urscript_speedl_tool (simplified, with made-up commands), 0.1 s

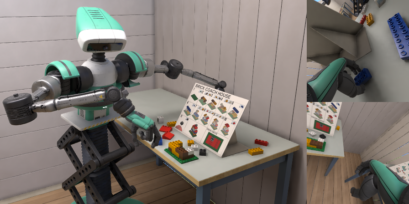R -37 465 984, 1 100 0, 99 -1 -10, 44, tips 15 17 124, 24 77 125, 6 77 125, -10 40 66, -22 39 60. L 386 642 1682, 23 95 -20, 66 0 75, 39, tips 15 -19 125, 24 -74 126, 6 -73 125, -10 -40 66, -21 -39 59. Base. Camera 1426, 0 30 96, 100 1 0

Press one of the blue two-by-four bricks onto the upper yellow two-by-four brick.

right: speedl(in_tool([0.000, 0.000, 0.000, 0.00, 0.00, 0.00]), a=5)
right: rq_move(137)
right: set_thumb([0.000, 0.000, 0.000])
right: set_index([0.000, 0.000, 0.000])
right: set_middle([0.000, 0.000, 0.000])
right: set_ring([0.000, 0.000, 0.000])
right: set_little([0.000, 0.000, 0.000])
left: speedl(in_tool([0.003, -0.001, 0.011, 0.00, 0.00, 0.00]), a=5)
left: rq_move(219)
left: set_thumb([0.001, -0.024, 0.000])
left: set_index([0.000, 0.033, 0.000])
left: set_middle([0.000, 0.024, 0.000])
left: set_ring([0.000, 0.000, 0.000])
left: set_little([0.000, 0.000, 0.000])
set_base([0.000, 0.000, 0.00])
